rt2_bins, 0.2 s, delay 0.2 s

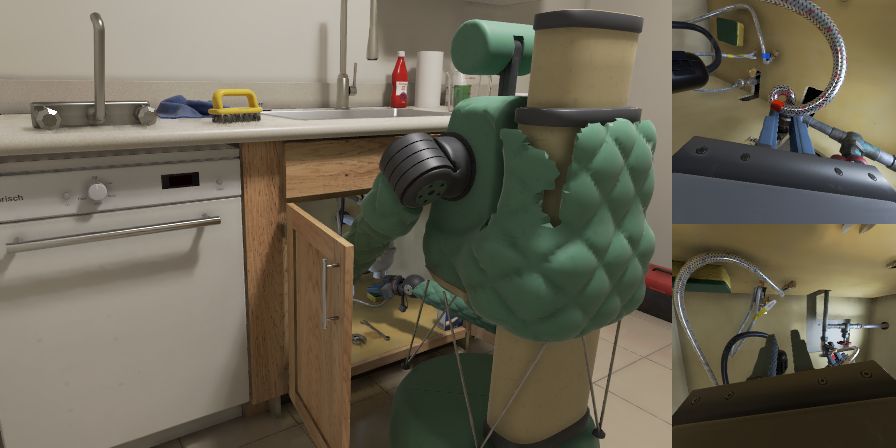R 723 -130 119, 92 24 -32, -32 93 -20, 20. L 928 89 195, 2 -52 -85, 3 85 -52, 16. Base. Camera -733 950 906, 82 -51 -28, -53 -85 1

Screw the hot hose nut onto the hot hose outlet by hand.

0 128 128 128 128 128 128 209 128 128 129 195 126 130 235 128 128 128
